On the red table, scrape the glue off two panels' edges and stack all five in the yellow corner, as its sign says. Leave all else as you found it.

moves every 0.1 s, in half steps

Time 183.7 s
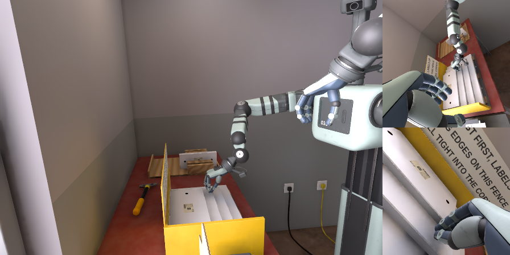C513 R517621475474597498404474491000t512534604i518542605m503541605r489542602e567543537 L578529385500600500559500419036t512485604i518436605m503436605r490436602e657490351

R469500588
R442502548
R416502509
R422504485e484514454
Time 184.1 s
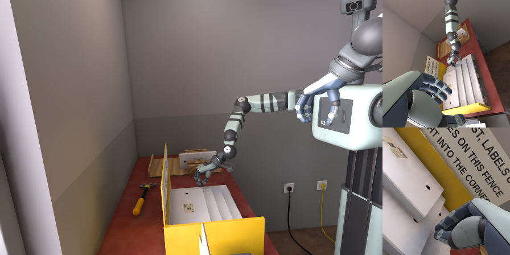C513 R505622486474597497404474491000t512534604i518542605m503541605r489542602e568539541 L579529385500600500559500419036t512485604i518436605m503436605r490436602e657490351

R444502475e487516458
R471500468
R491500463
R498500461
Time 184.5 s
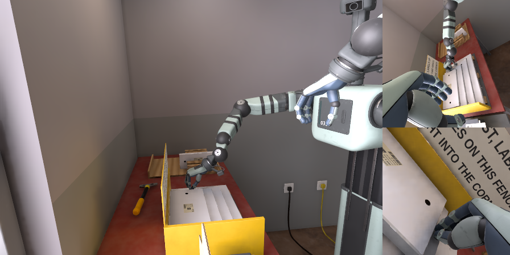C513 R496623479475597498404475491000t512534604i518542605m503541605r489542602e565542532 L578529385500600500559500419036t512485604i518436605m503436605r490436602e657490351

R496498462t500504499i500498500m501500500
R489498466
R484500477
R491498482
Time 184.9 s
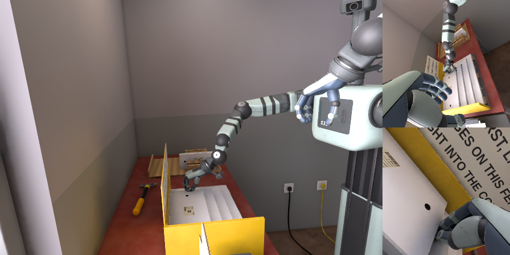C513 R493623474474597499404474492000t512533605i518540605m504541605r489542602e564543526 L578529385500600500559500419036t512485604i518436605m503436605r490436602e657490351

R498496484t501504498
R501494496
R502492508
R502488516
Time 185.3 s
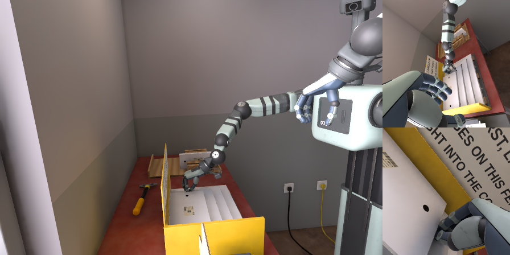C513 R493623475474597498404474491000t512534604i518541605m504541605r489542602e564543526 L578529385500600500559500419036t512485604i518436605m503436605r490436602e657490351

R505486521
R504490517t500503499
hold
hold
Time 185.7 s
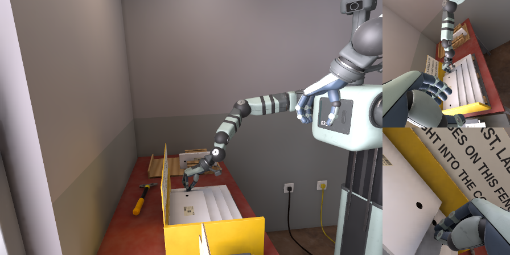C513 R493621477474597498404474491000t512534604i518542605m504541605r489542602e565541529 L578529385500600500559500419036t512485604i518436605m503436605r490436602e657490351

hold
R508466508
R515434519500496500500e507464542
R521422542500486498500t500497500i500505501m499506501r500507501e518454570
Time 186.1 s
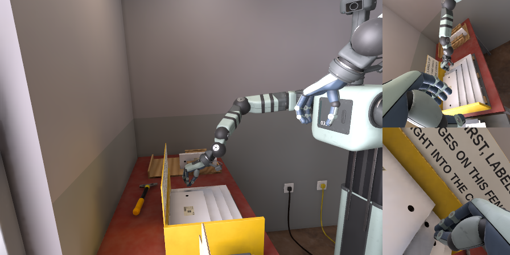C513 R494614479474597497404474490000t512534604i518542605m504541605r489542602e565537534 L578529384500600500559500419036t512485604i518436605m503436605r490436602e657490351

R528432563500476494500t500484501i501518502m499516501r500516501e531456587
R532442576500468492500t500477501i501527501m500525501r500524500 Le489508499
R533448580500464492500t500479500i499519499m500519499r500517499 L501498504
R531456579499462490500t500488499i499512498m500513499 L500498502
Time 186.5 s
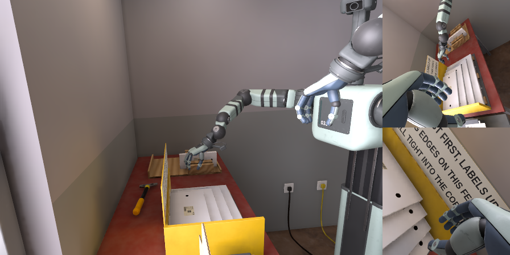C513 R501602494481598493407479469036t512514605i519564607m503563606r489564603e575529555 L578529385500600500559500419036t512485604i518436605m503436605r490436602e657491350

R530458575499464490500r500506499
R532466576502464491500r500504500
R534472576502464491500
R532480578501464489500m500501500
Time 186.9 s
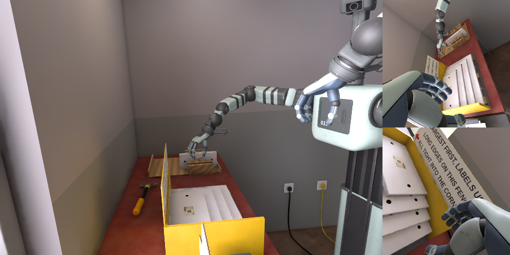C513 R508594510490599489418486445046t512510604i518569605m503568605r489569602e586525568 L578529385500600500559500419036t512485604i518436605m503436605r490436602e656491350

R532488576502464491500 L502498501
R531494575504464491500
R531498575506464490500
R531500575506464490500
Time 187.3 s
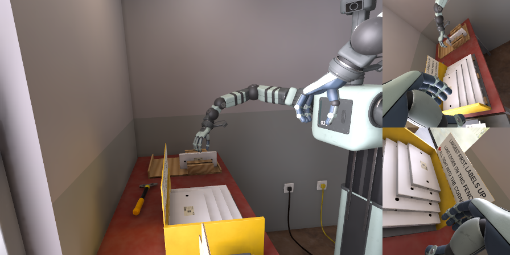C513 R514593527501600490435493424047t512510604i518569605m503569605r489569602e591524573 L578529385500600500559500419036t512485604i518436605m503436605r490436602e656490350

R531500573504464493500
R533502572506464492500
R533506574506464492500
R533508572507464494500
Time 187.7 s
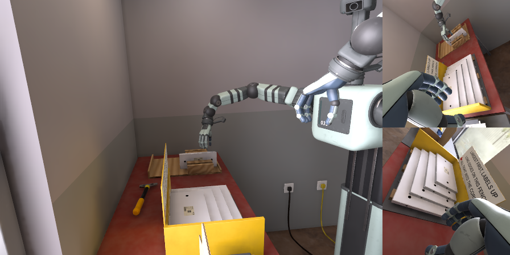C513 R521594544509600495457499409047t512510604i518569605m503569605r489569602e589522571 L578529385500600500559500419036t512485604i518436605m503436605r490436602e656490350

R533510572509464494500 L504498499
R532514570509464494500
R532514570509464496500
R533516572509464496500
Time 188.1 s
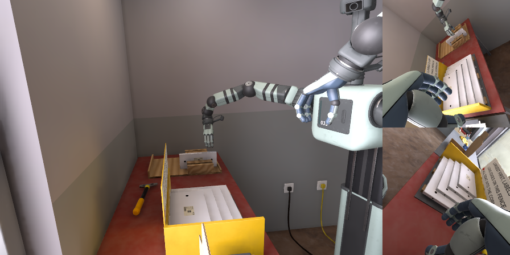C513 R528597560513599504483506402047t512510604i518569605m503569605r489569602e583519564 L578529385500600500559500419036t512485604i518436605m503436605r490436602e656490350

R532514570509464496500
R529512559507470496500 L502498501
R524508545505476497500
R514504523503486497500
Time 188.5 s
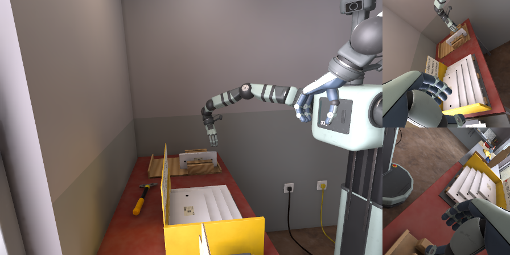C513 R534599574514598512507511401047t512510604i518569605m503569605r489569602e579522559 L578529386500600500559500419036t512485604i518436605m503436605r490436602e656490350

R508500506
hold
hold
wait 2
R503498495
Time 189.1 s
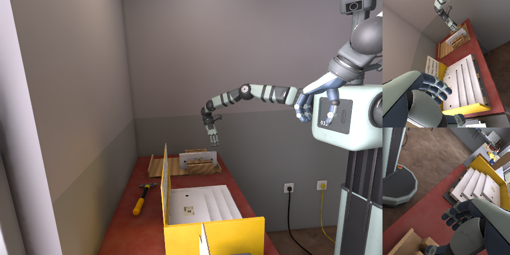C513 R535600575515598513509512401047t512510604i518569605m503569605r489569602e578523559 L578529385500600500559500419036t512485604i518436605m503436605r490436602e656490350

hold
R503498497
hold
hold
B501497502
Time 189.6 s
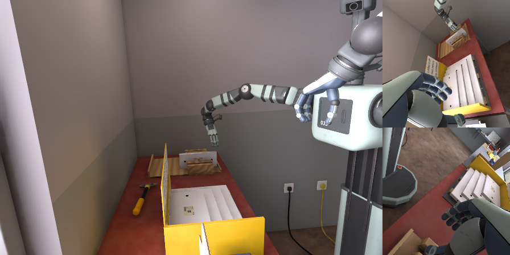C513 R535600574515598513509512401047t512510604i518569605m503569605r489569602e578522559 L578529385500600500559500419036t512485604i518436605m503436605r490436602e656490350

B503486508
B506472516
L498498509498500500500 B510461522
B512454526
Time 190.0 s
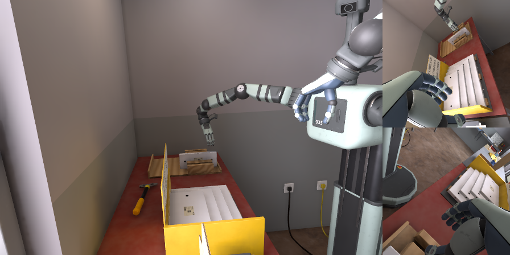C513 R526599577514598514513512402047t512510604i518569605m503569605r489569602e569523564 L578529390500600501562501422036t512485604i518436605m503436605r490436602e656490360

B513451527
B512453527
B510462522
B506474515
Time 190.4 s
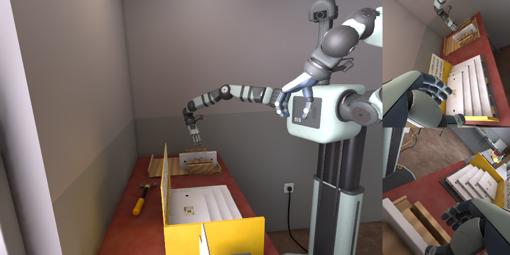C513 R506601586514598514521511403047t512510604i518569605m503569605r489569602e552522574 L572529404500600499568499427036t512485604i518436605m503436605r490436602e655490377

B503488507
hold
hold
hold
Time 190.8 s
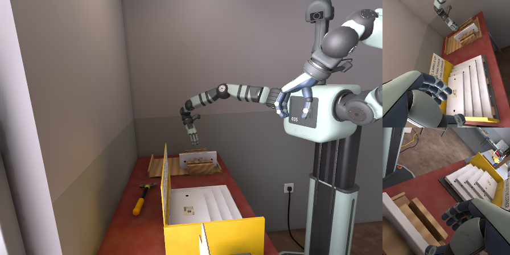C513 R504599585513598515522512403047t512510604i518569605m503569605r489569602e549521576 L573529403500600500569500428036t512485604i518436605m503436605r490436602e655491379

hold
hold
hold
hold
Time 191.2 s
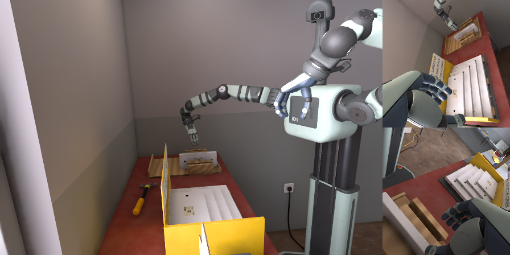C513 R504600586513598515522512403047t512510604i518569605m503569605r489569602e549522576 L572529404500600500569500428036t512485604i518436605m503436605r490436602e654490379

R505496497
hold
R504498499t500502500i500499500m500499500r500499500
R509518502m501500500r500497500
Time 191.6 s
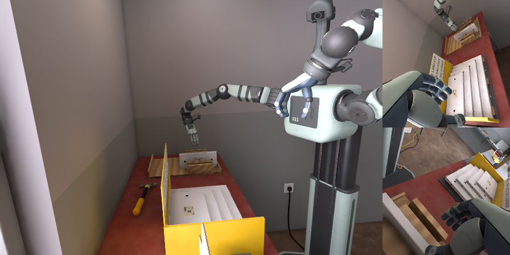C513 R504600585513598515522512403046t512510604i518569605m503569605r489569602e549522576 L572529404500600500569500428036t512485604i518436605m503436605r490436602e654490380

R516540504501500498500t501512500i500494500m500497500
R520556505501500496500t500502500i500498500m500498500
R520562505t501507500i500496500m500498500
R515562502500502498500t500497500i500501500
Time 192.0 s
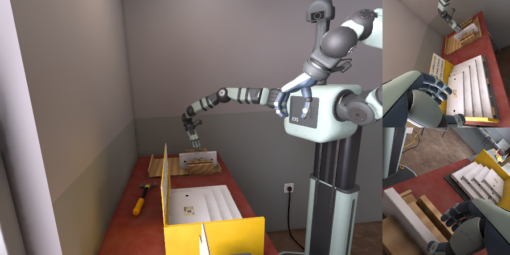C513 R507611586515598515522512403037t513516604i518565605m503566605r489566602e549528577 L572529404500600500569500428036t512485604i518436605m503436605r490436602e654490380

R508554500
R504548501500500500500i500501500
R502542500
R504526499
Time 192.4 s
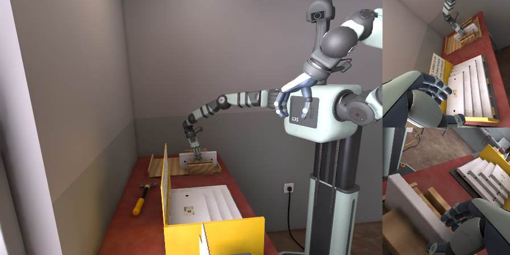C513 R508622587516598515522512403039t513514604i518566605m504566605r489566602e549538576 L572529404500600500569500428036t512485604i518436605m503436605r490436602e654490380

hold
hold
hold
hold
